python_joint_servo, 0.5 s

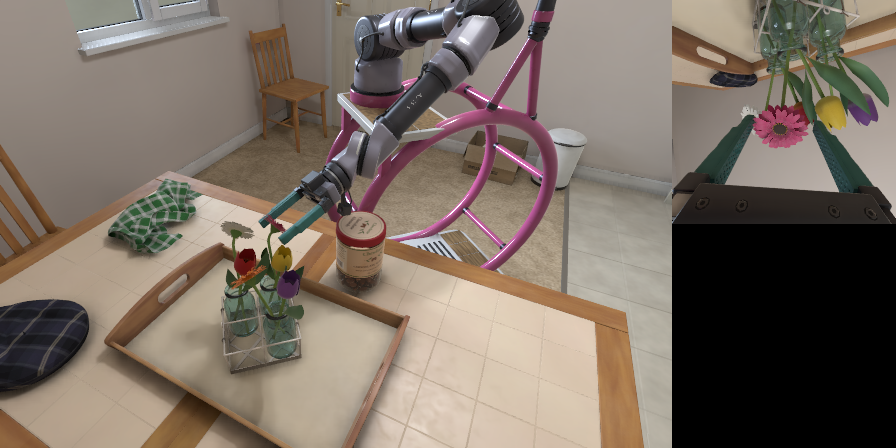R joints -101 71 -53 105 -145 26 -146, 678 481 983, 88 34 -35, -28 94 20, 80. Camera 747 1063 1435, -25 -75 -61, -95 31 1
arm.servo_j([-1.770, 1.240, -0.922, 1.836, -2.527, 0.457, -2.543])
arm.gripper.move(0.080)

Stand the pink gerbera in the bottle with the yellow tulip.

arm.servo_j([-1.807, 1.213, -0.932, 1.882, -2.526, 0.460, -2.546])
